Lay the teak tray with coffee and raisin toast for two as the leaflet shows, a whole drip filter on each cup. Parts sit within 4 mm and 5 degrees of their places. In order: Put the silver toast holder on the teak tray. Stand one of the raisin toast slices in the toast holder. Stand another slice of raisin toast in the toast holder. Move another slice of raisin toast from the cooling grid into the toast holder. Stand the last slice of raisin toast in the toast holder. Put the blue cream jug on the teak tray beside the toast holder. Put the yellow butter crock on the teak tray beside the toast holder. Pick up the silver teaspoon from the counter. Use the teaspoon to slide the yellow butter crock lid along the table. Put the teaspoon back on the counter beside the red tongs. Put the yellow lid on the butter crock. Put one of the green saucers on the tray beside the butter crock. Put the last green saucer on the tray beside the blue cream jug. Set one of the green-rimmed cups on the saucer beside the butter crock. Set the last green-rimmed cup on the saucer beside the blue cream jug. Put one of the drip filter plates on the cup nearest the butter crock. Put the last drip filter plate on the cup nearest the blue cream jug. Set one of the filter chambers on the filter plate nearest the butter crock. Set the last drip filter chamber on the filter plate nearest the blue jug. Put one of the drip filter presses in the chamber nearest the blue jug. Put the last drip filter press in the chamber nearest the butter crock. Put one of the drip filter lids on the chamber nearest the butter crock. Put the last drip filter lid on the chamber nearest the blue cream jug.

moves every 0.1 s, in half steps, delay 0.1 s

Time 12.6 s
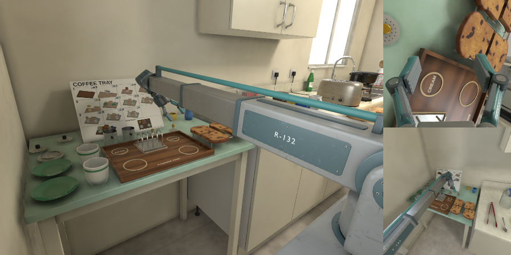C519 R484574508568574504570438465067e460533486

R628536557463470437500
R626540539466476444500
R606534518475484458500
R578528505482490472500
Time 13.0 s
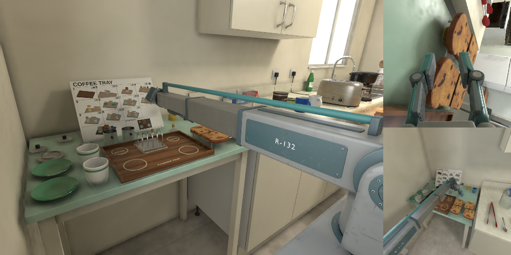C519 R505580519589545505546411493033e468553495

R545518497490494484500
hold
hold
hold
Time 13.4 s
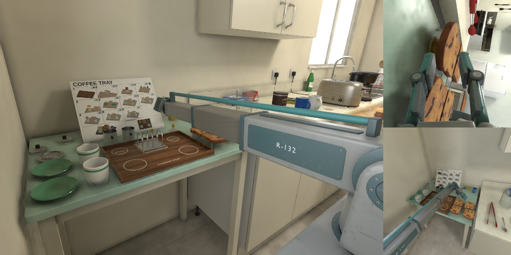C519 R515584519594534506534406502033e475562494

hold
R517510500
R535520503
R550528504
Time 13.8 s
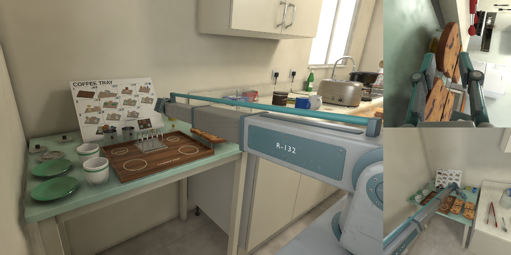C519 R517584519594534506534406502033e475562494

R553530505
R544524504
R530518502
R517510500
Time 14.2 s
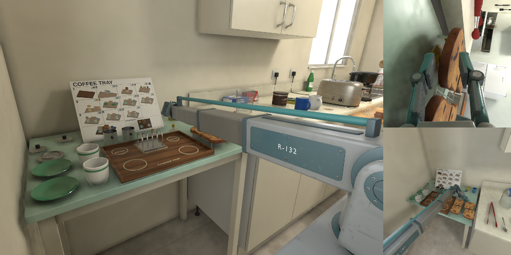C519 R525589520594534506534406502033e483566495

hold
hold
R500500500500500500487
hold
hold
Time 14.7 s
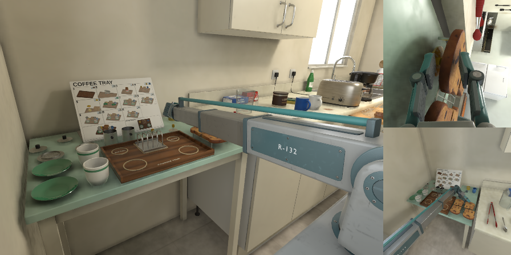C519 R527590520594534506534406502033e485567494

hold
hold
hold
R500498500500500500494
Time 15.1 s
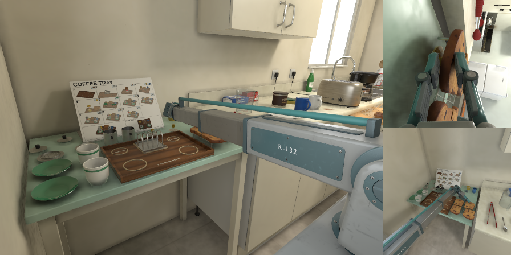C519 R527590520594534506534406502021e485567494

R500490500
R503482501501500502492
R504476501
R504474501
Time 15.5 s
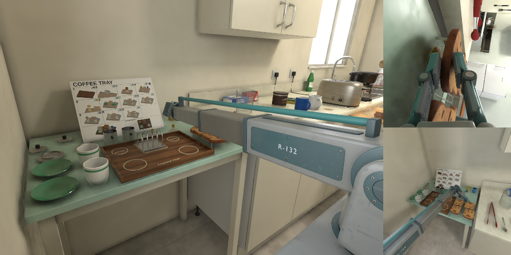C519 R527588520594533506533406502017e485566494

R506472500
R506470500500500500494
R508470499
R506474500
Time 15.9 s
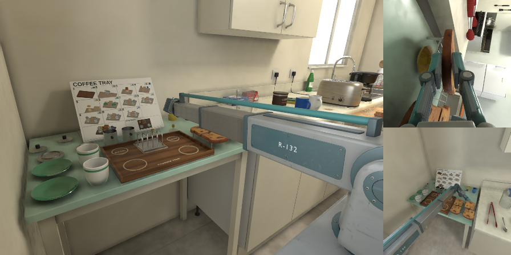C519 R528584520594534506534406502013e486562494

R504484501
R503492501
hold
hold
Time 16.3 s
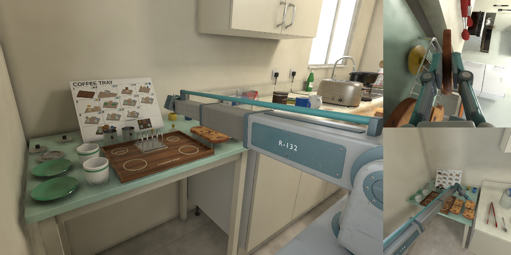C519 R529580520594534506534406502012e487559494

hold
R499484498
R494466496501498502500
R482444485506490511500
R464430470511480519500
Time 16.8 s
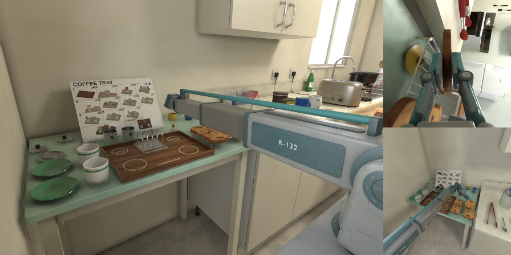C519 R528578520594534507534406502012e487557494

R442422448518468532500
R424422433523458543500
R410434424528452550500
R406446420530450555500
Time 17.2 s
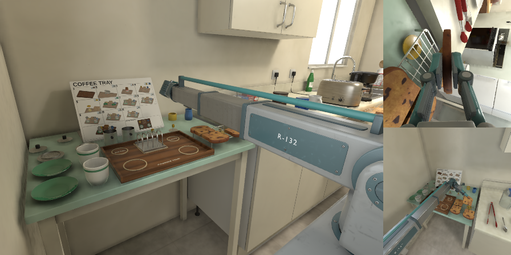C519 R520565513584548525549413501012e484538477

R407460422529450558500
R407468422527450558500
R408474424525450559500
R405478423524450562500
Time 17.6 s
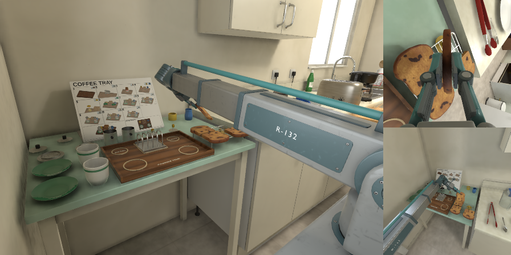C519 R503557499553564556575434506012e488524447

R405482421522448562500
R402484420520448563500
R398490415518448564500
R394494410517450562500
